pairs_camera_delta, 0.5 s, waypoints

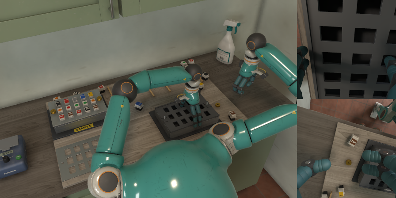R 418 -42 1216, 2 75 66, -75 45 -49, 46, tips 0 -32 130, 12 31 130, -12 31 130. L 189 69 1274, 3 76 65, -39 -59 70, 126, tips 0 74 146, 12 -72 147, -12 -72 147. Base. Camera 1880, -3 -75 -66

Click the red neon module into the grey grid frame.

R: rotation rx=-0.1 ry=+0.0 rz=+0.1 grip=-1 thumb thumb_x=+0 thumb_y=+0 thumb_z=+0 index index_x=+0 index_y=+0 index_z=+0 middle middle_x=+0 middle_y=+0 middle_z=+0 | L: position x=+0 y=-8 z=-8 grip=-1 thumb thumb_x=+0 thumb_y=+2 thumb_z=+0 index index_x=+0 index_y=-2 index_z=+0 middle middle_x=+0 middle_y=-1 middle_z=+0 | base forward=+0 left=+0 turn_left=+0.0
